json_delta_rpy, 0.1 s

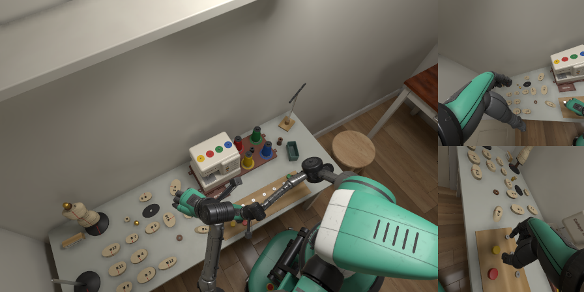R 424 66 95, 1 -1 -100, 91 41 0, 25, tips 15 19 124, 15 75 125, 6 43 74, -10 40 66, -22 39 59. L 463 205 618, 0 0 -100, -100 0 0, 96, tips 15 12 123, 21 -106 124, 4 -106 125, -13 -107 122, -28 -104 102. Base. Camera 218 357 1507, 32 -36 -88, -79 -61 -4

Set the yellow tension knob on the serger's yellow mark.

{"right": {"position": {"x": 0.1, "y": 0.0, "z": -10.6}}}
